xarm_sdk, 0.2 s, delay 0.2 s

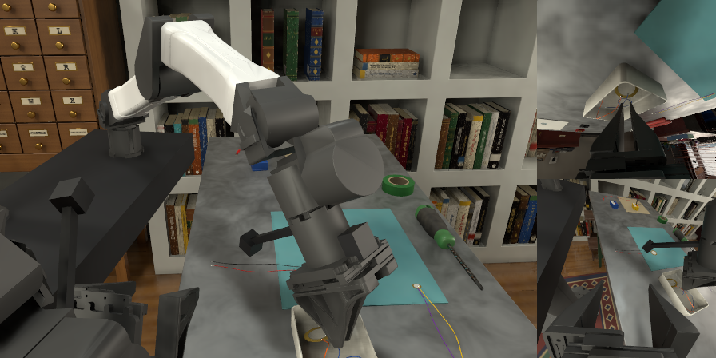R 304 -166 96, 23 83 -52, 97 -18 14, 75. L 493 -135 30, 46 -32 -83, 57 82 0, 11. Camera 466 -523 398, -12 90 -42, 99 13 0
right.set_servo_cartesian([304.0, -165.9, 95.7, 165.2, -57.7, 92.1])
right.set_gripper_position(850)
left.set_servo_cartesian([492.8, -135.1, 30.2, 179.9, 34.1, 145.5])
left.set_gripper_position(125)

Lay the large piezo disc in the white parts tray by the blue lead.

left.set_servo_cartesian([491.9, -134.4, 31.8, 179.9, 33.7, 145.5])
left.set_gripper_position(124)
